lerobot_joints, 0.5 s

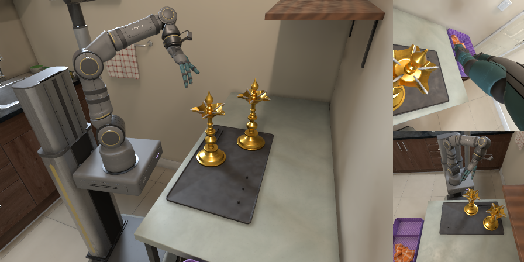R joints -26 -10 13 88 -36 106 91, 334 109 341, 0 0 -100, 50 -87 0, 26, tips 56 79 67, 21 116 86, 3 119 94. Torso joints 466. Base. Camera 579 -703 660, -21 82 -54, 98 21 -6
{"j1.pos": -26.4, "j2.pos": -10.1, "j3.pos": 13.4, "j4.pos": 87.7, "j5.pos": -35.6, "j6.pos": 105.7, "j7.pos": 90.8, "grip.pos": 32, "thumb_x.pos": 55.6, "thumb_y.pos": 79.0, "thumb_z.pos": 67.0, "index_x.pos": 20.6, "index_y.pos": 116.1, "index_z.pos": 85.8, "middle_x.pos": 3.2, "middle_y.pos": 119.0, "middle_z.pos": 94.4, "t1.pos": 465.7, "forward.pos": 0.0, "left.pos": 0.0, "turn_left.pos": 0.0}

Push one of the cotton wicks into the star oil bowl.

{"j1.pos": -26.4, "j2.pos": -10.1, "j3.pos": 13.4, "j4.pos": 87.7, "j5.pos": -35.6, "j6.pos": 105.7, "j7.pos": 90.8, "grip.pos": 0, "thumb_x.pos": 29.1, "thumb_y.pos": 48.5, "thumb_z.pos": 72.8, "index_x.pos": 14.0, "index_y.pos": 45.1, "index_z.pos": 106.0, "middle_x.pos": 5.1, "middle_y.pos": 37.7, "middle_z.pos": 71.8, "t1.pos": 465.7, "forward.pos": 0.1, "left.pos": 0.0, "turn_left.pos": 0.0}
